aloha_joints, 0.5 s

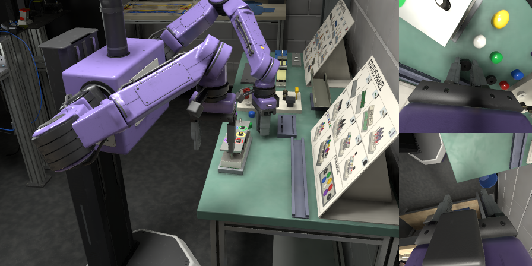R joints 123 64 83 114 -18 -133 7, 420 -259 182, 0 0 -100, 100 6 0, 70. L joints 134 27 43 109 -37 -71 106, 466 126 21, 0 0 -100, -50 87 -1, 26. Torso joints 655. Camera 662 -1039 672, -29 82 -49, 95 31 -4
[2.335, 0.480, 0.752, 1.900, -0.644, -1.237, 1.845, 0.27, 2.153, 1.119, 1.450, 1.985, -0.320, -2.316, 0.120, 0.74, 0.655]

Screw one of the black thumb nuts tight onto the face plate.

[2.540, 0.431, 0.826, 1.882, -0.360, -1.432, 2.023, 0.16, 2.155, 1.119, 1.450, 1.984, -0.318, -2.318, 0.120, 0.74, 0.655]
